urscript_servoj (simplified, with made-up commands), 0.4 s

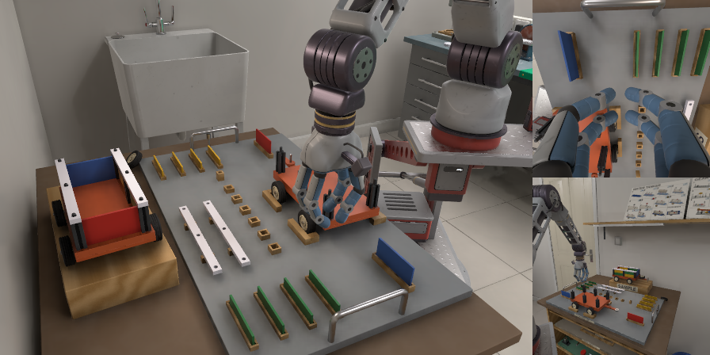R joints 39 34 101 0 46 21, 715 -360 137, -1 0 -100, 49 -87 0, 12, tips 18 -15 146, 18 13 146, -18 13 146, -18 -13 146. Torso joints 416. Base. Camera 1342 -412 546, -87 -7 -48, -8 100 1
servoj([0.6892, 0.5935, 1.7571, -0.0049, 0.7954, 0.3725])
rq_move(231)
set_thumb([0.018, -0.015, 0.146])
set_index([0.018, 0.013, 0.146])
set_middle([-0.018, 0.013, 0.146])
set_ring([-0.018, -0.013, 0.146])
set_torso([0.416])
set_base([0.000, 0.000, 0.0000])

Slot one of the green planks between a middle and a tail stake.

servoj([0.6186, 0.7905, 1.5803, -0.0011, 0.7694, 0.4405])
rq_move(225)
set_thumb([0.018, -0.016, 0.146])
set_index([0.018, 0.015, 0.147])
set_middle([-0.018, 0.015, 0.147])
set_ring([-0.018, -0.015, 0.147])
set_base([0.000, 0.000, -0.0002])
